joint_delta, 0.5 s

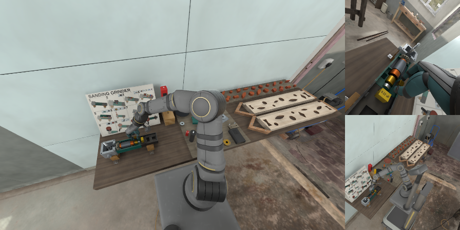R joints 20 34 53 108 9 37 -69, 392 258 84, -8 -5 -100, 3 100 -5, 4, tips 14 27 104, 13 49 106, 5 38 53. Torso joints 588. Base. Camera 14 138 676, 63 -17 -76, -27 -96 0

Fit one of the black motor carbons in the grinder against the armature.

R501501500501500498498510t500493500i500509500m500500504 B500500500
